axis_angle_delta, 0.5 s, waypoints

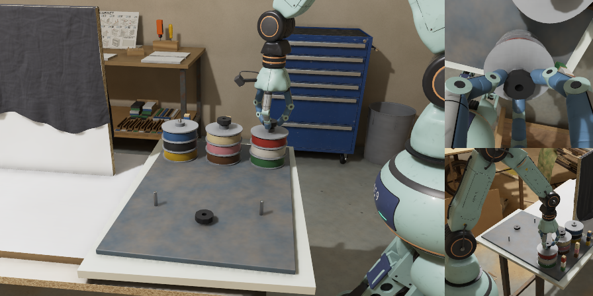R 349 -178 189, -1 0 -100, -30 -96 0, 33, tips 0 -24 147, 21 12 146, -21 12 146. Base. Camera 411 840 554, 6 -91 -41, -100 -7 2

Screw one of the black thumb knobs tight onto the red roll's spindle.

position: 0.0 0.0 0.1; rotation: -0.01 0.00 -1.00 68.7; gripper: 1.8; thumb: 0.0 1.2 -0.5; index: -1.4 -0.8 -0.7; middle: 1.4 -0.7 -0.7
base: 0.0 0.0 0.0
